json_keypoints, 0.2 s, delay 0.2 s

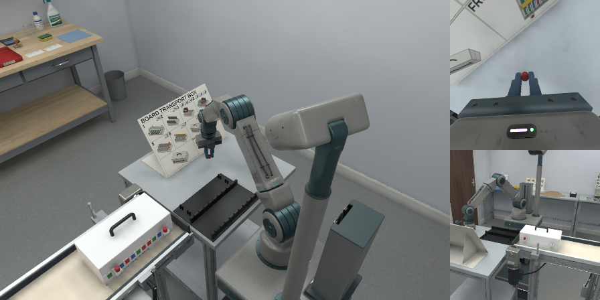R 602 -209 51, 1 0 -100, -49 -87 0, 15. Base. Camera -246 622 1090, 51 -57 -65, -75 -67 -1
{"arm": {"points": [600.3, -208.7, 170.6, 610.1, -193.6, 50.6, 593.1, -224.2, 50.5]}, "base": [0.0, 0.0, 0.000]}

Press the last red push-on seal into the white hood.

{"arm": {"points": [595.8, -102.5, 213.8, 600.5, -93.4, 93.9, 592.4, -111.6, 93.8]}}
